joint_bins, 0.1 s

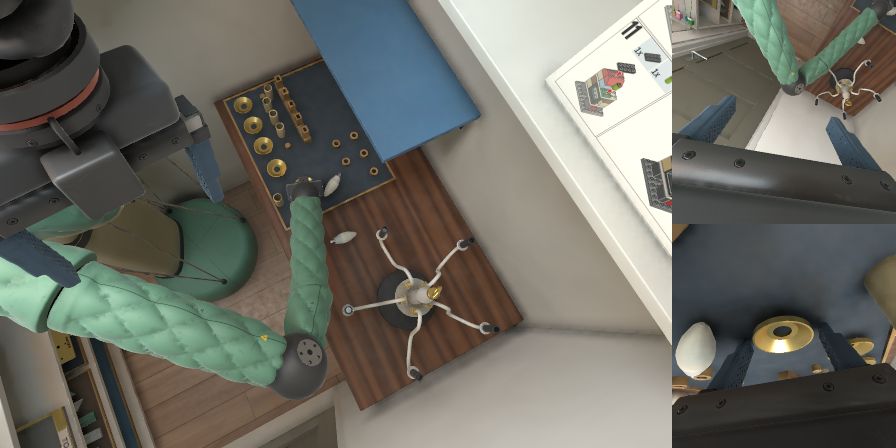R joints 70 29 -120 104 62 -29 -5, 571 37 27, -2 50 -87, -100 -3 0, 79. L joints 124 1 -71 91 125 -89 43, 464 -316 933, -6 -28 -96, 83 51 -20, 110. Torso joints 921. Base. Camera 601 -400 1215, 5 24 -97, 99 -11 2

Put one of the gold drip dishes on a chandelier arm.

128 128 128 128 129 128 127 136 128 128 128 128 128 128 128 255 128 128 128 128
